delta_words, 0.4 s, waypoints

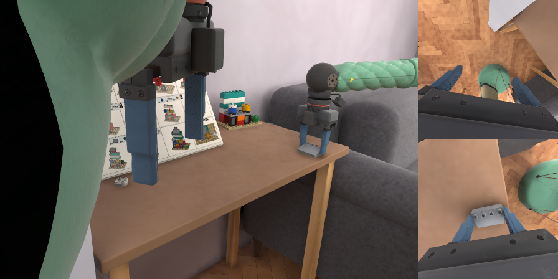R 328 350 947, 0 100 0, 63 0 -78, 62. L -33 118 310, 0 100 0, 30 0 95, 110. Base. Camera 1113, 1 34 94, 100 -3 0

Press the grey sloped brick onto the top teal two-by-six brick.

R left 32 up 42 away 42 ccw 9 close 10 L right 0 B500500500
